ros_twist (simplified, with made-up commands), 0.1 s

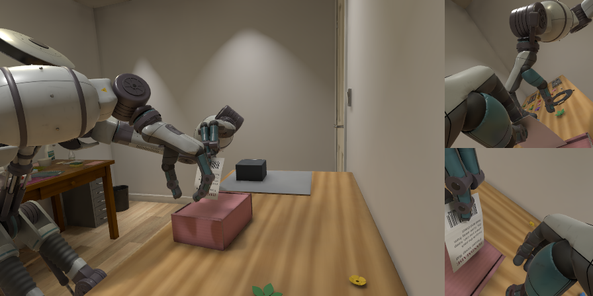R 749 -167 156, 0 0 -100, 100 6 0, 34, tips 22 31 154, 30 85 154, 6 85 154. L 756 -33 198, 12 -64 -76, -8 76 -65, 0, tips 22 -49 152, 25 -65 154, 8 -55 79. Base. Camera 1033 -727 351, -32 93 -16, 95 32 -6

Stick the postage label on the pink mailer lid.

right_twist: {linear: {x: 0.000, y: 0.000, z: 0.000}, angular: {x: 0.00, y: 0.00, z: 0.00}}
right_gripper: {position: 0.034}
right_thumb: {thumb_x: 0.000, thumb_y: 0.000, thumb_z: 0.000}
right_index: {index_x: 0.000, index_y: 0.000, index_z: 0.000}
right_middle: {middle_x: 0.000, middle_y: 0.000, middle_z: 0.000}
left_twist: {linear: {x: -0.013, y: -0.078, z: -0.058}, angular: {x: 0.66, y: -0.19, z: 0.00}}
left_gripper: {position: 0.000}
left_thumb: {thumb_x: 0.000, thumb_y: 0.000, thumb_z: 0.000}
left_index: {index_x: 0.000, index_y: 0.000, index_z: 0.000}
left_middle: {middle_x: 0.000, middle_y: 0.000, middle_z: 0.000}
cmd_vel: {linear: {x: 0.000, y: 0.000}, angular: {z: 0.00}}
